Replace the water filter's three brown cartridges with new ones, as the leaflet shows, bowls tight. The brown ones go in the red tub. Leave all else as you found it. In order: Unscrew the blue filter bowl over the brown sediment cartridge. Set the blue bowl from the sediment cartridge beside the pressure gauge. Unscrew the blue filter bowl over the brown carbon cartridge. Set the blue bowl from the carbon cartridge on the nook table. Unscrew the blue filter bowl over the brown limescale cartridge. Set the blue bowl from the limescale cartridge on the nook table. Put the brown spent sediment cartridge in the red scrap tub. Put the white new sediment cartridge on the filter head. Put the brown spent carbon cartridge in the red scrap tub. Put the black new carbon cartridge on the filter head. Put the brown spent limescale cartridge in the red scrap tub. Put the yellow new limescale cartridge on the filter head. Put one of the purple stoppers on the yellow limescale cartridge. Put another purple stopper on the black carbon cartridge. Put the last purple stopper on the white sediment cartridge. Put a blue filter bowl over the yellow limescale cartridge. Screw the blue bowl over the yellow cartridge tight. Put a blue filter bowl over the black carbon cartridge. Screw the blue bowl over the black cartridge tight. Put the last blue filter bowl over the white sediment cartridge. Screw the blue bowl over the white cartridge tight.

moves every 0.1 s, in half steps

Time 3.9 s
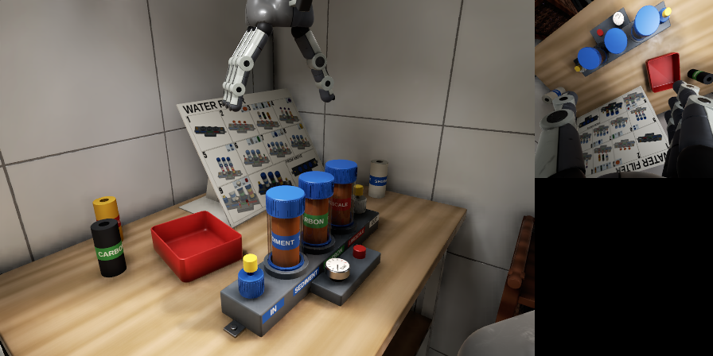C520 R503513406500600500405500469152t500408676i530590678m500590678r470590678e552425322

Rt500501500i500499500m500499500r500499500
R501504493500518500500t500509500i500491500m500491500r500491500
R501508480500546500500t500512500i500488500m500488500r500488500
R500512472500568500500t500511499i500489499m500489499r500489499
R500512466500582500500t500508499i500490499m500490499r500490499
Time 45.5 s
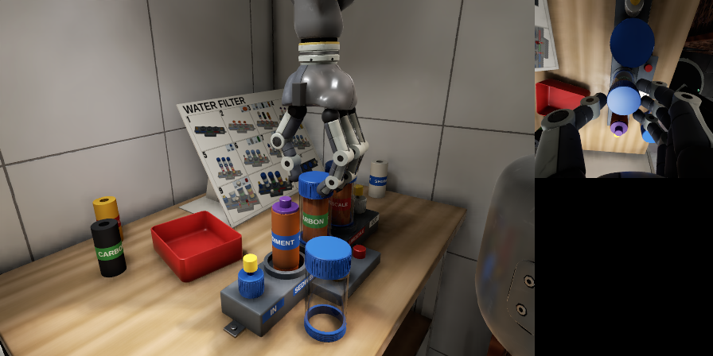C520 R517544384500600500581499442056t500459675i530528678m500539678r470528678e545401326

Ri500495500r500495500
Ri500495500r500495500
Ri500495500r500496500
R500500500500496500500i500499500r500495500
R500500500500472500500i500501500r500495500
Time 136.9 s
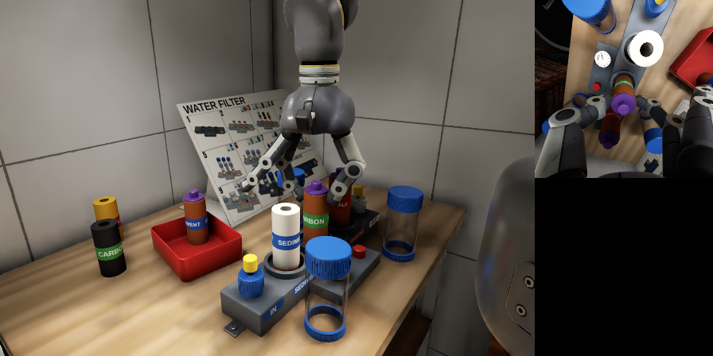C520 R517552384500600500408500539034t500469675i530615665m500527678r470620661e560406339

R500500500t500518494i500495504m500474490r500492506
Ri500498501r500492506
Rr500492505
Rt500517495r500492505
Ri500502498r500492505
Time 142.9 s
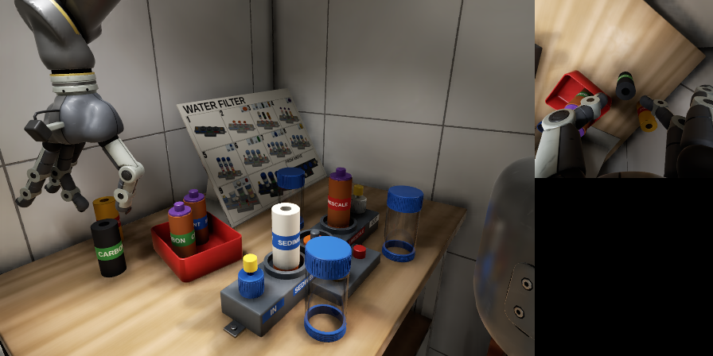C520 R425553381501600500402501517055t500460676i530619662m500538678r470619662e507443343

R497506500
hold
hold
hold
hold
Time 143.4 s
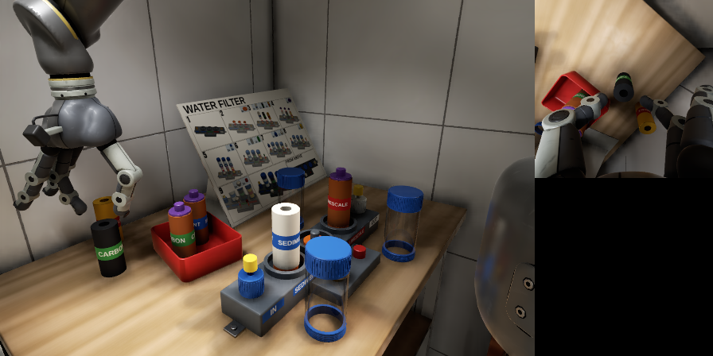C520 R425554381500600500402500517055t500460676i530619662m500538678r470619662e507444343

R500516500e502512510
R500532500e500522513
R502540501e495522509
R500538500e493520505
R500528500e496514502
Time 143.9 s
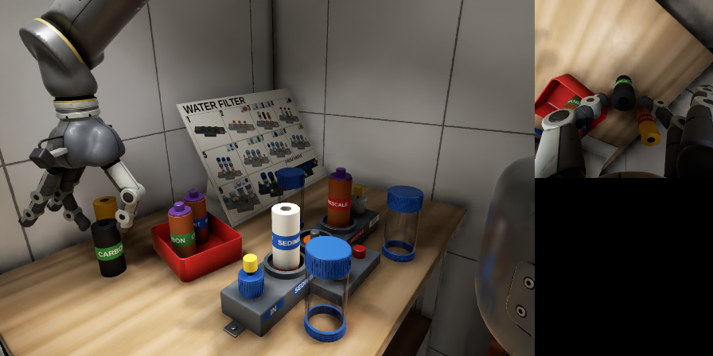C520 R425562381501600500402500517055t500460676i530619662m500538678r470619662e506449345

R500516500
R500506500
hold
hold
Rt500504500m500496500
Rm500495500
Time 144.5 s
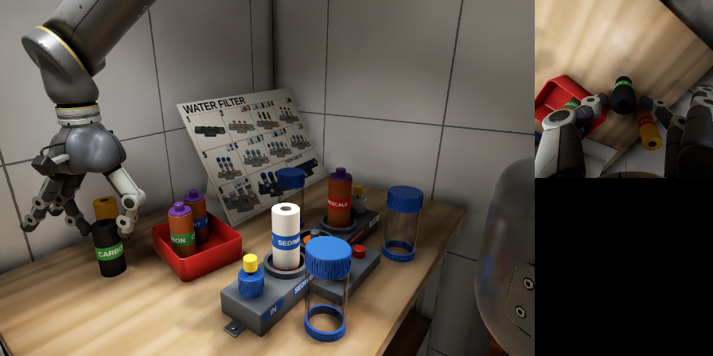C520 R425564381500600500402500517052t500461676i530619662m500536678r470619662e505450345

Rt500504500m500495500
Rt500504500m500495500
Rt500504500m500495500
Rt500504500m500495500
Rt500504500m500495500
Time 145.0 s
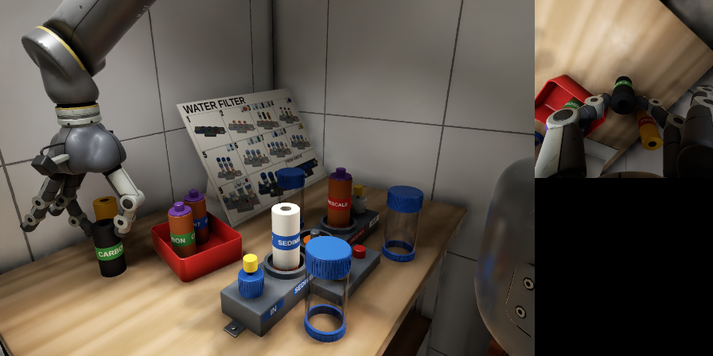C520 R425564381500600500402500517039t500467676i530619662m500529678r470619662e505450345

Rt500504500m500495500
Rt500502500m500495499
Rt500508498i500503498m500486496r500503498
Rt500515495i500499501m500477491r500499501
Rt500517494i500495504m500474490r500495504
Rt500518494i500491507m500474490r500491507
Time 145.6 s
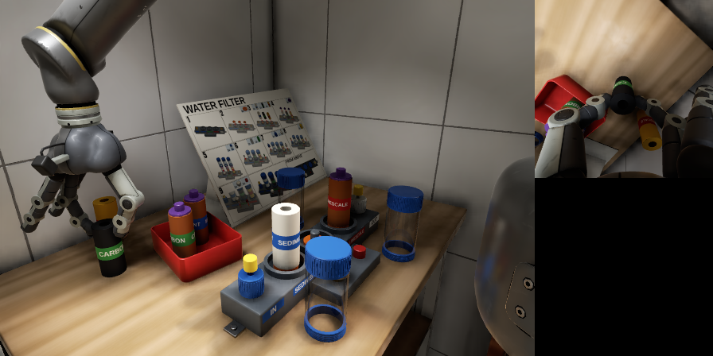C520 R425564381500600500402500517034t500469675i530617664m500526678r470617664e505450345

Ri500492506r500492506
Rt500517495i500494504r500494504
Ri500496503r500496503
Ri500496503r500496503
R500494500i500496503r500496503
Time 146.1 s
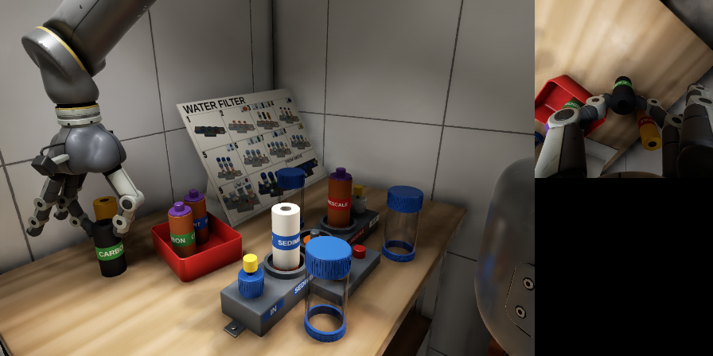C520 R425564381500600500402500517034t500469675i530608670m500526678r470608670e505450345

R502468501i500499501r500499501
R502436501
R507406504499498502500
R516388508
R531382516
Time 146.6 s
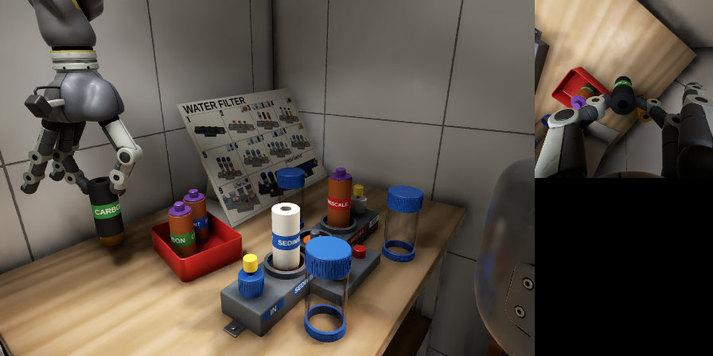C520 R427541383499600500401499517034t500469675i530607671m500526678r470607671e510439343

R547388521
R571404527
R590420533500498497500
R607442531
R615462527
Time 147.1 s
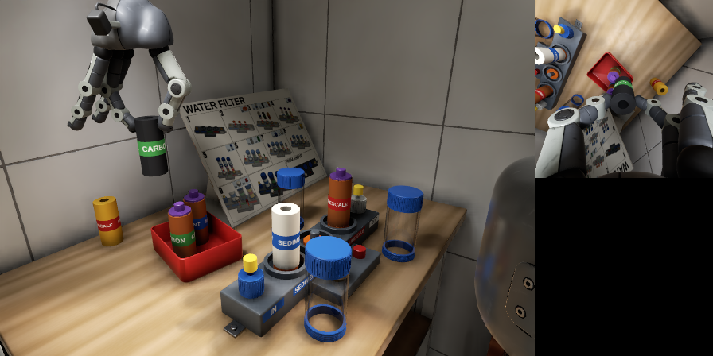C520 R451519390500600501401499515034t500469675i530607671m500526678r470607671e528419340

R621482523498500499500
R625496518e582454492
R626510511498498499500
R624520504
R620534496
